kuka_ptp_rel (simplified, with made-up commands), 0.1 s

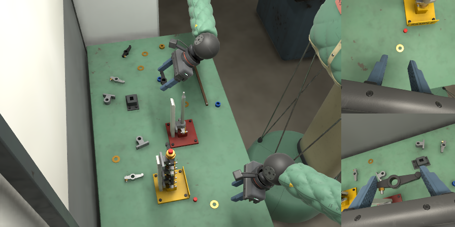R joints 62 41 -84 125 19 -89 -93, 716 -95 1021, 72 -6 -69, -9 -100 0, 81. L joints 93 75 -127 133 43 -48 -125, 566 349 941, 40 -15 -90, -34 -94 0, 40. Torso joints 820. Base. Camera 856 728 1981, -12 -56 -82, -98 20 0

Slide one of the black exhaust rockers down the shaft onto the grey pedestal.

R: PTP_REL {A1 0.59, A2 -1.59, A3 0.15, A4 1.07, A5 0.61, A6 -1.74, A7 -0.15}
R: GRIP(70.9)
